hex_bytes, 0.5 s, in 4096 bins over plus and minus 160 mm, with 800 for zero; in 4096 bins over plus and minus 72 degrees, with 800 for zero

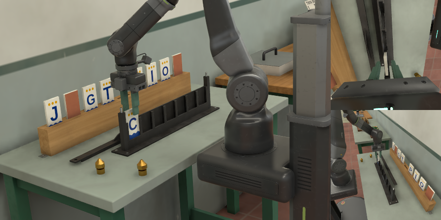R -147 544 1652, 0 100 0, 78 0 -62, 30. Base. Camera 671, -2 32 95, 100 7 0

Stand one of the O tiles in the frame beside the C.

B126864F7801804800BA0800800800
